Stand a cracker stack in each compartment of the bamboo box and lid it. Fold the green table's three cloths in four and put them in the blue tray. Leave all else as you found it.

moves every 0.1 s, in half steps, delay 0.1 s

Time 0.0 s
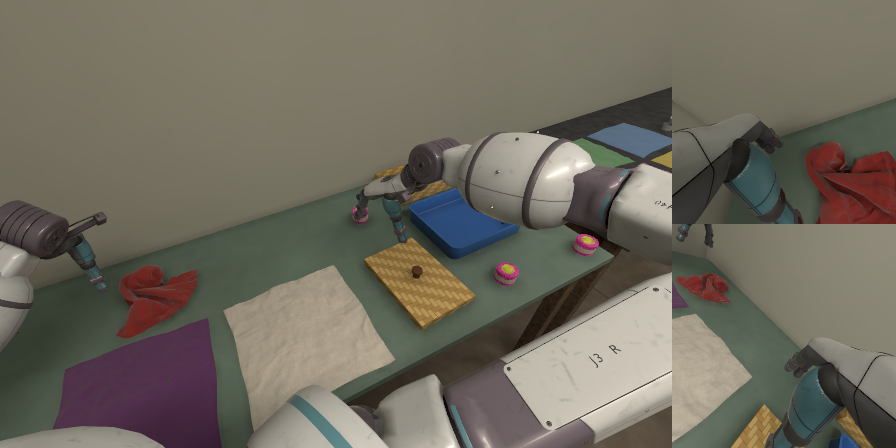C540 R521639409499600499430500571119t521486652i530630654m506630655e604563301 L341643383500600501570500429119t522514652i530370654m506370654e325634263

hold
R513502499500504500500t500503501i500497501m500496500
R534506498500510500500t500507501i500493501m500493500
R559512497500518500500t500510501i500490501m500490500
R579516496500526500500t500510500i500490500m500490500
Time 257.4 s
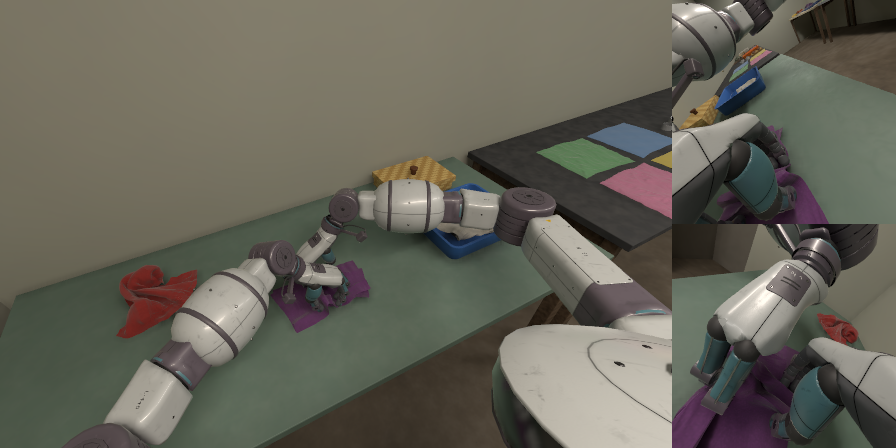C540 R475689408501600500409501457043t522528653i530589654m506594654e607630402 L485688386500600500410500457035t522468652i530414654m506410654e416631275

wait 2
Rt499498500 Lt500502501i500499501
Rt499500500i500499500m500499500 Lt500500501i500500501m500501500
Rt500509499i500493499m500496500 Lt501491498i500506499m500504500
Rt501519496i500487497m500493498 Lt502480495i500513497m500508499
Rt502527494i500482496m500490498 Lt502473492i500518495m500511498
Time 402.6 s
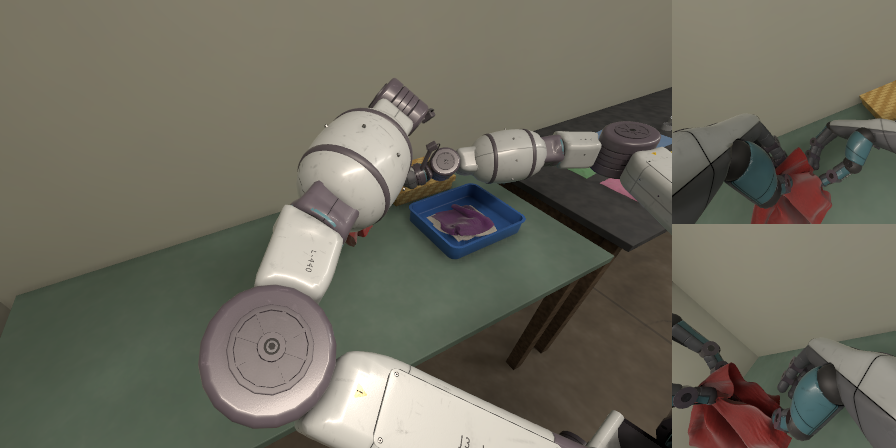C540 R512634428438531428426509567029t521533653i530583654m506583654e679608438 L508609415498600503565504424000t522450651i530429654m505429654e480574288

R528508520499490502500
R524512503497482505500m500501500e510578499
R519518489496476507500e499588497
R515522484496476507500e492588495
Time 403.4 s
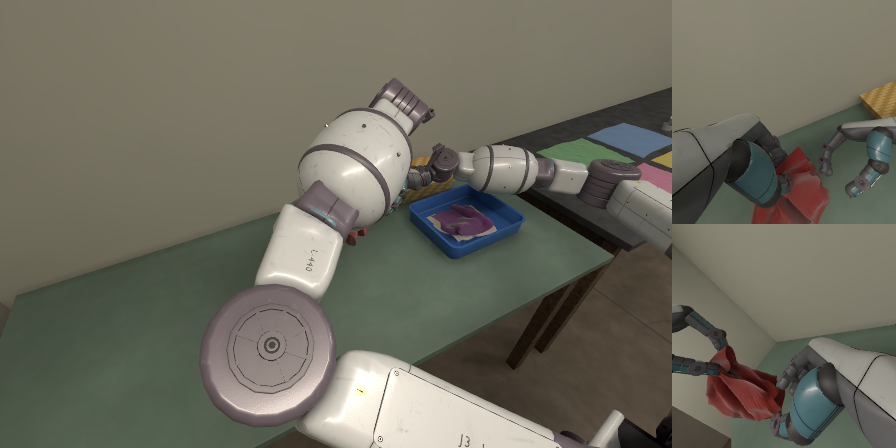C540 R521639427455525414412506548040t521528653i530588654m506588654e680634437 L508609416498600503565504424000t522450651i530429654m505429654e480574288

R501502498499498502500e498506499
hold
hold
hold
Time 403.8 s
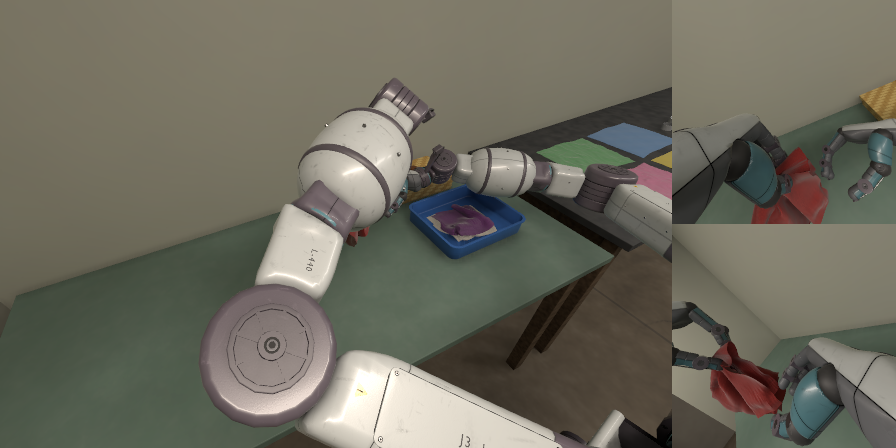C540 R521639427457524413411505545040t521528653i530588654m506588654e679636437 L508609415498600503565504424000t522450651i530429654m505429654e480574288

hold
hold
R496502495
R492502490e491510499
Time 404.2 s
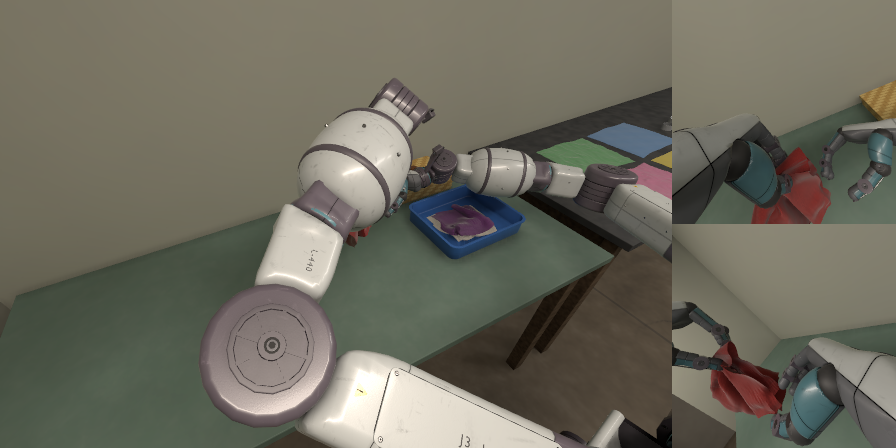C540 R521639427457524413411505545040t521528653i530588654m506588654e679636437 L508609415498600503565504424000t522450651i530429654m505429654e480574288

R488502485e489516498
R486502481e489514498
R487502480e489510498
R488502478e491504499
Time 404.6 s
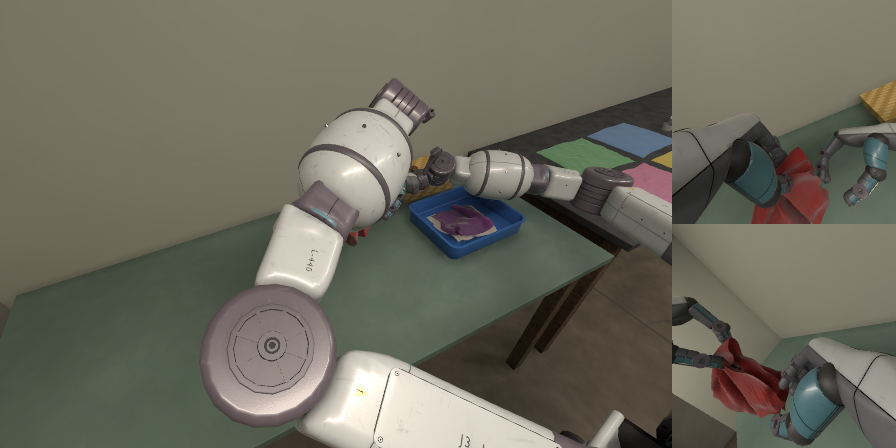C540 R519640424457524413411505545040t521528653i530588654m506588654e677639437 L508609415498600503565504424000t522450651i530429654m505429654e480574288

R488500478e493498500
R488500478
R488500478
R489500481
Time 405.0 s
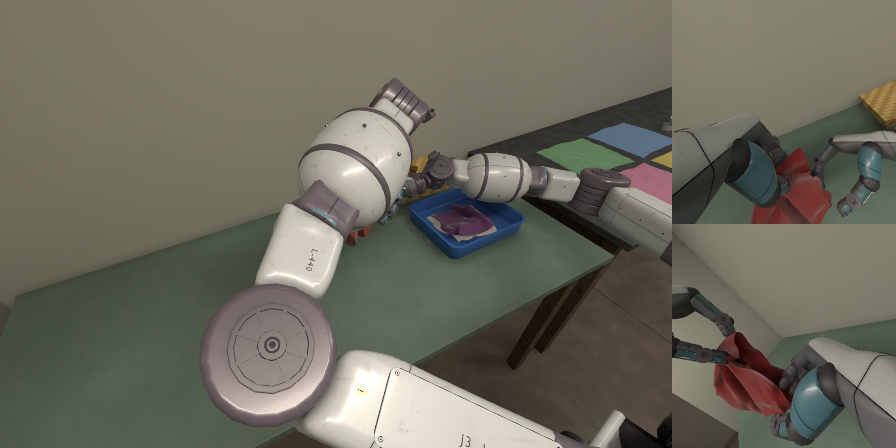C540 R516640419457524413411505545040t521528653i530588654m506588654e676639436 L508609415498600503565504424000t522450651i530429654m505429654e480574288

R493500486
R495500490
hold
hold
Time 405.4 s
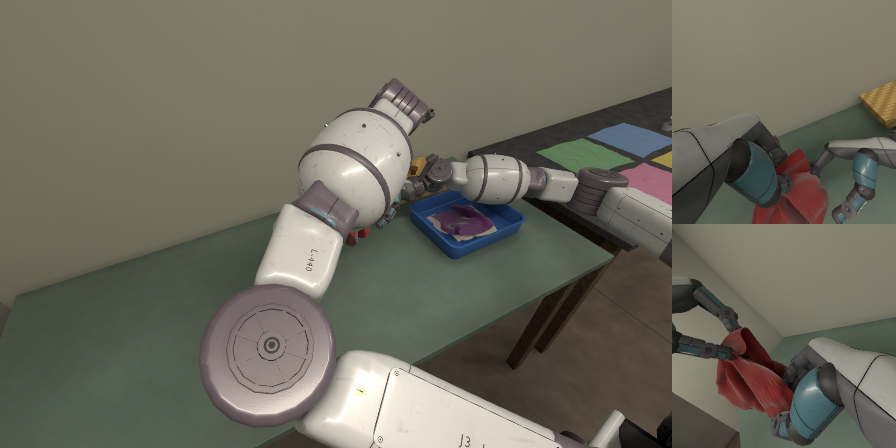C540 R515640416457524413411505545040t521528653i530588654m506588654e675639437 L508609415498600503565504424000t522450651i530429654m505429654e480574288

R500500500
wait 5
Rt501501500m500499500
Rt501504500i500496500m500495500
hold
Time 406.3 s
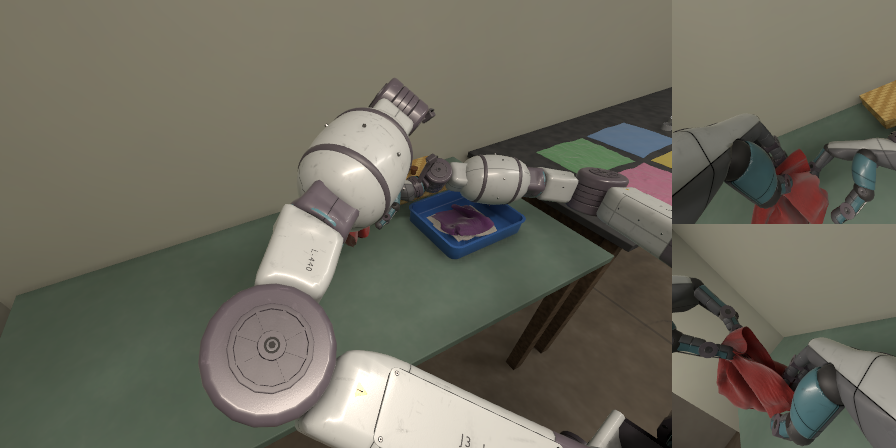C540 R515640415457524413411505545039t521528653i530588654m506588654e674639437 L508609415498600503565504424000t522450651i530429654m505429654e480574288

Rt500504500i500496500m500495500
Rt500503500i500496500m500495500
Rt500503500i500496500m500495500
Rt500503500i500496500m500495500
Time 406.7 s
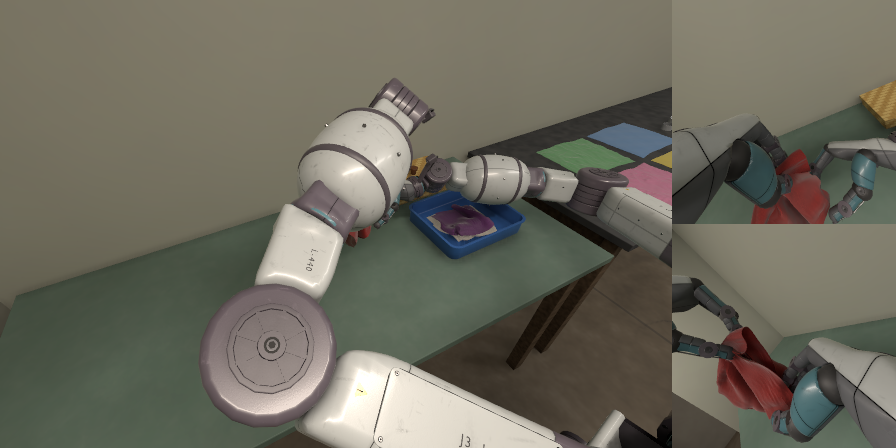C540 R515640415457524413411505545028t522533653i530582654m506581655e674639437 L508609415498600503565504424000t522450651i530429654m505429654e480574288

Rt500503500i500496500m500495500
Rt500503500i500496500m500495500
Rt500503500i500496500m500495500
Rt499504500i500496500m500495500
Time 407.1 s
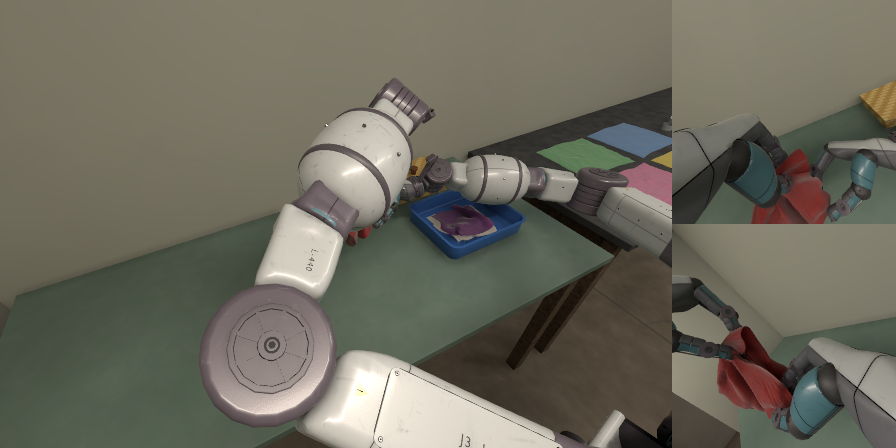C540 R515640415457524413411505545019t522536653i530577654m506574655e674639437 L508609415498600503565504424000t522450651i530429654m505429654e480574288

Rt499504500i500496500m500495500
Rt500504500i500496500m500495500
Rt500504500i500496500m500495500
Rt500504500i500496500m500495500
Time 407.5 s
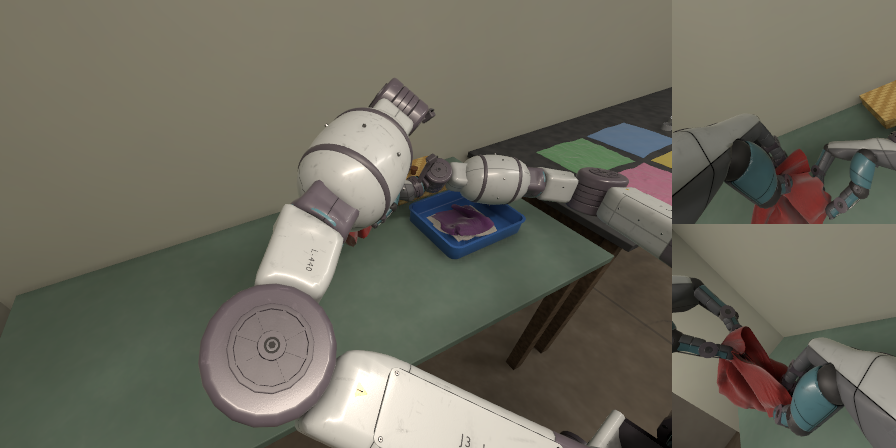C540 R515640415457524413411505545009t521541653i530572654m506568655e674639437 L508609415498600503565504424000t522450651i530429654m505429654e480574288

Rt500504500i500495500m500494500
Rt500504500i500495500m500495500
Rt500504500i500495500
Rt500504500i500495500
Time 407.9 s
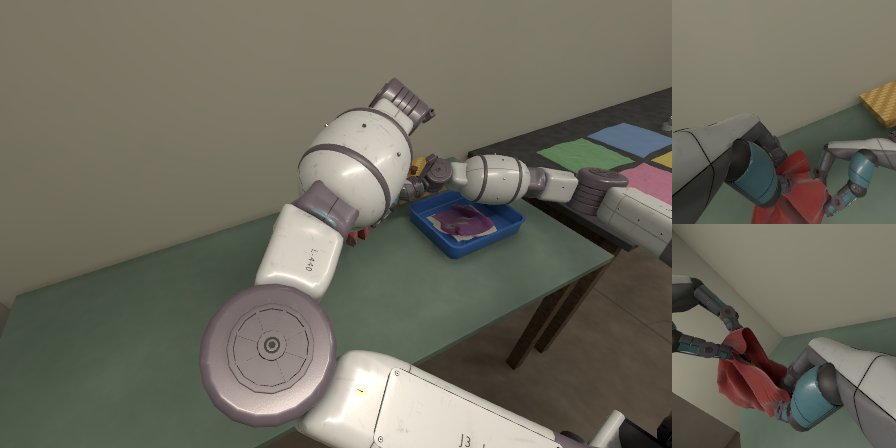C540 R515640415457524413411505545000t522545653i530567655m506561655e674639437 L508609415498600503565504424000t522450651i530429654m505429654e480574288

Rt500505500i500494499
Rt500506500
Rt500503499i500497499
Rt501512496i499490497m500497498
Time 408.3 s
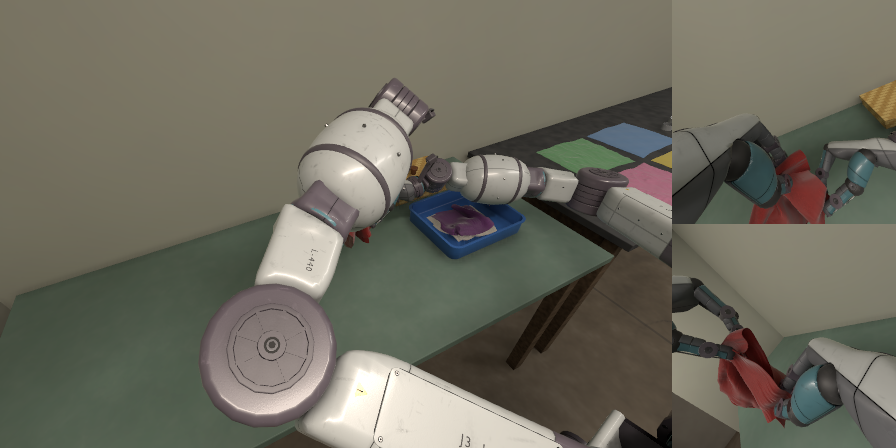C540 R515640415457524413411505545000t521547654i530565656m506561655e674639437 L508609415498600503565504424000t522450651i530429654m505429654e480574288

Rt502521492i499484494m501493496
Rt504529488i498479491m501491495
hold
Rt503528489
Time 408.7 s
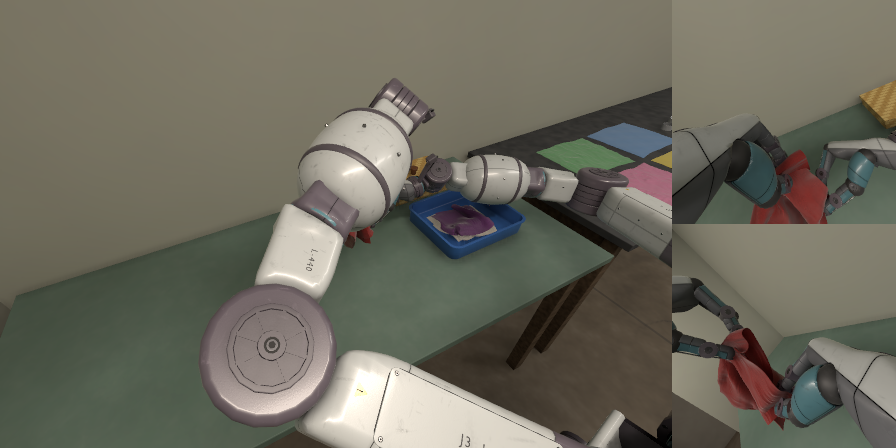C540 R515640416457524413411505545000t521548653i536563655m506559654e674639437 L508609415498600503565504424001t522450651i530429654m505429654e480574288

Ri491483492
Ri490484493
hold
Ri493482492
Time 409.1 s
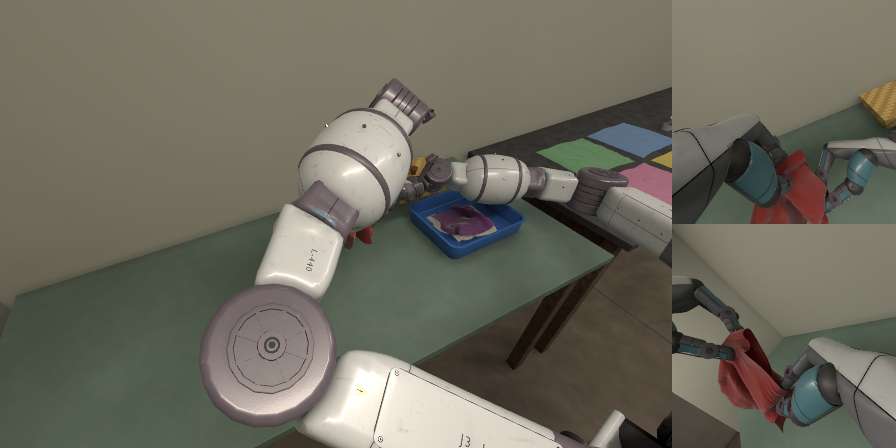C540 R514640416457524413411505545000t520551653i531566656m506559654e674638437 L508609415498600503565504424000t522450651i530429654m505429654e480574288

Ri502477491
hold
hold
hold
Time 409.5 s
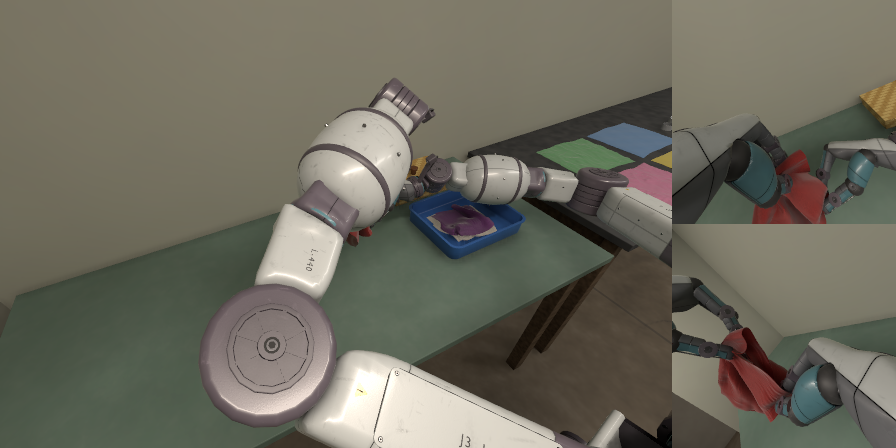C540 R515640415457524413411505545000t522550653i530565656m506559654e674639437 L508609415498600503565504424000t522450651i530429654m505429654e480574288

hold
hold
hold
hold
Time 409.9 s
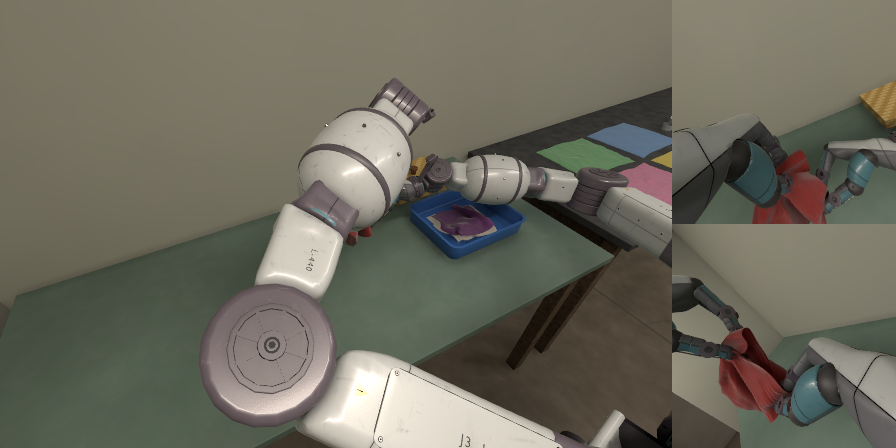C540 R515640415457524413411505545000t522550653i531565656m506559654e674639437 L508609415498600503565504424000t522450651i530429654m505429654e480574288

hold
hold
hold
hold
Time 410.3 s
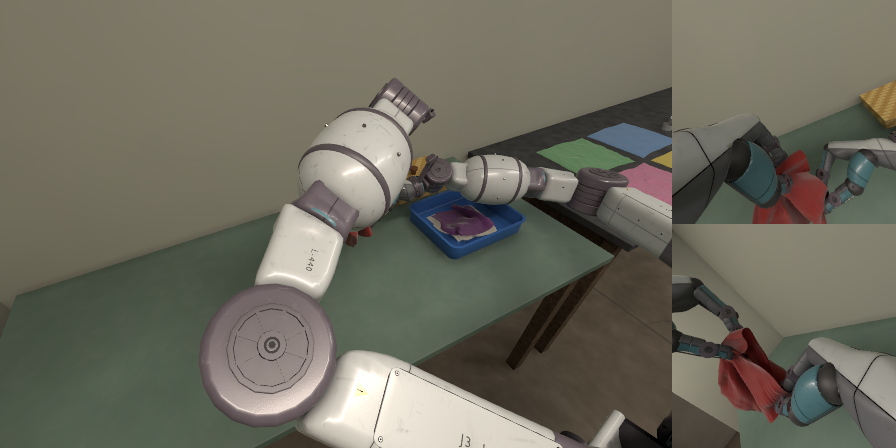C540 R515640415457524413411505545000t522550653i531565656m506559654e674639437 L508609415498600503565504424000t522450651i530429654m505429654e480574288

hold
hold
hold
hold
hold
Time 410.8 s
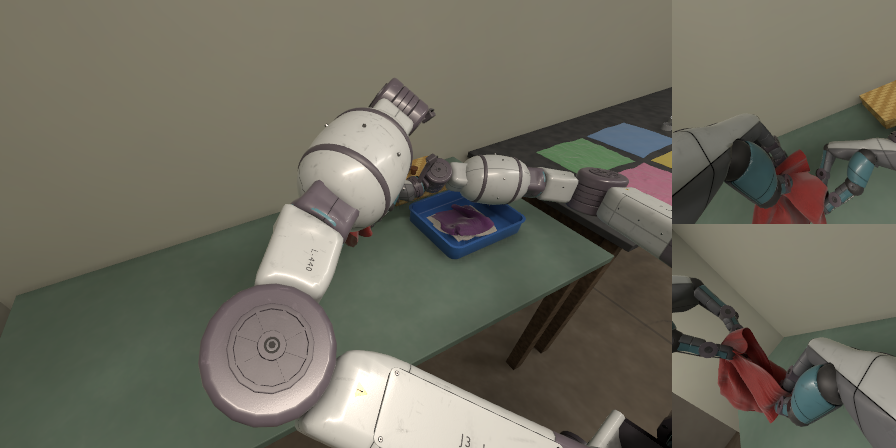C540 R515640415457524413411505545000t522550653i531565656m506559654e674639437 L508609415498600503565504424000t522450651i530429654m505429654e480574288

hold
hold
R509490504504502498500 L498500499502502497500
R518480509509506497500 L498500499504502493500
R529468514515508495500 L497500498505504492500
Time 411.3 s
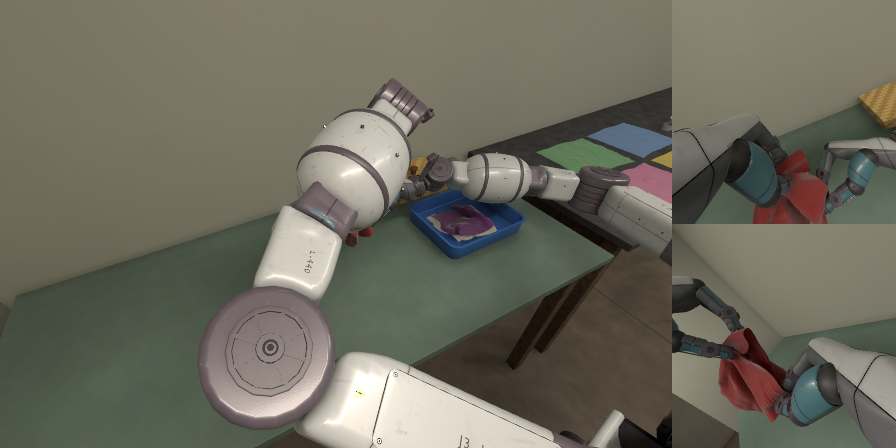C540 R516639416457526414411505546000t522550653i531565656m506559654e675638437 L508609416499600504564503423000t522450651i530429654m505429654e480574288

R535462515520510494500e545422508 L498500496508504491500
R539458518522512492500 L497500498509506489500
R538456515523514491500 L498500496509506489500
R534454514524514489500 L495502497508506488500
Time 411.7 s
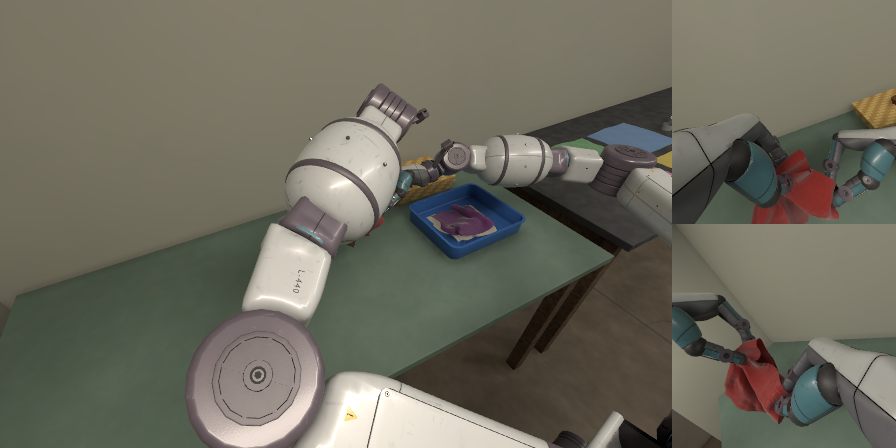C540 R523632420451540422416502554000t522550653i531565656m506559654e684623438 L508609415506599509562503421000t522450651i530429654m505429654e477578284

R528448511522514488500 L497502498508506488500
R524446511522516488500 L495502497510504488500
R521446509523516486500e521388482 L497502498510504488500
R519444507521516485500 L497502498508506488500
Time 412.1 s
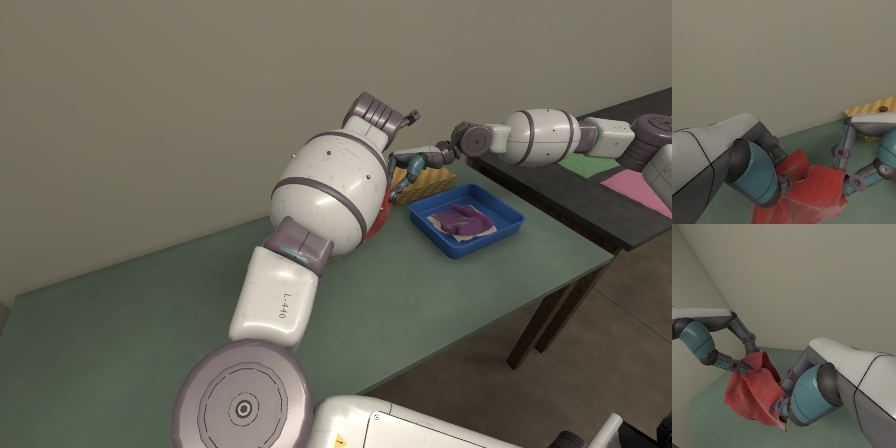C540 R528622423447555436422499563000t522550653i531565656m506558654e692603437 L507609415515598515559503419000t522450651i530429654m505429654e475582279

R517442506521518485500 L497500498508506488500
R516448505520518487500 L497502498509504489500
R516450505520516487500 L496502500508504491500
R511462505515512488500e500464488 L496502500505504492500
